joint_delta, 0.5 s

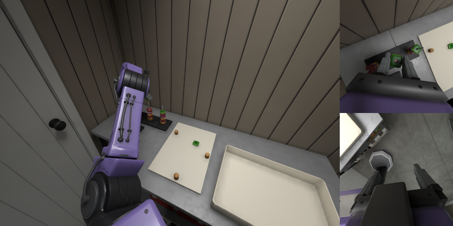R joints 170 75 46 105 42 164 135, 373 -403 357, 0 0 -100, 0 -100 0, 94. L joints 136 39 -65 54 81 -86 118, 416 760 205, 47 -3 -88, -6 -100 0, 34. Torso joints 748. Base. Head 55 36. Camera 100 72 620, 47 66 -59, 82 -58 0

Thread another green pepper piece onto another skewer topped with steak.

L493509504496499508492498 B500500500 E500500
